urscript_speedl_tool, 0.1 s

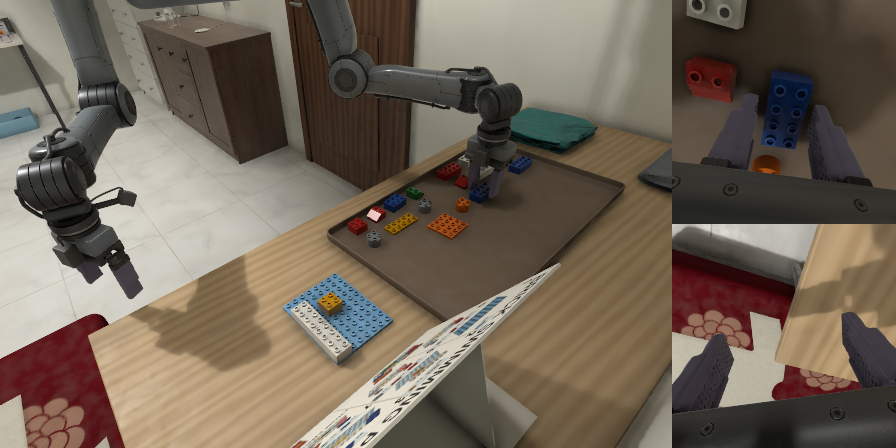R -442 482 493, 0 100 0, 91 1 -41, 94. L 316 529 796, 0 100 0, 68 0 -73, 44. Base. Camera 560, -5 61 79, 100 7 0

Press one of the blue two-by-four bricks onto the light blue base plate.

speedl(in_tool([0.000, 0.000, 0.000, 0.00, 0.00, 0.00]), a=5) # right
rq_move(0) # right
speedl(in_tool([0.000, -0.002, 0.010, 0.00, 0.00, 0.00]), a=5) # left
rq_move(194) # left
set_base([0.000, 0.000, 0.00])
